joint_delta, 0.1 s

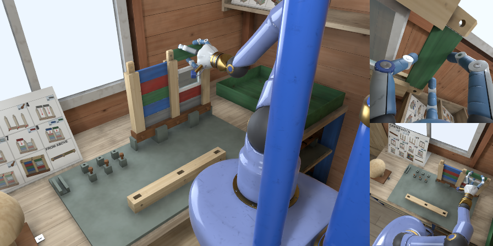R joints 72 43 44 118 -43 -50 -3, 636 -234 1127, 100 1 -2, 2 -1 100, 62, tips 0 -37 148, 35 21 148, -33 22 147. Torso joints 581. Base. Camera -272 500 1519, 67 -52 -53, -63 -78 -3

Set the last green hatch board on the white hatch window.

R498514495498490496499485t500517495i495488498m505488498 B500500500
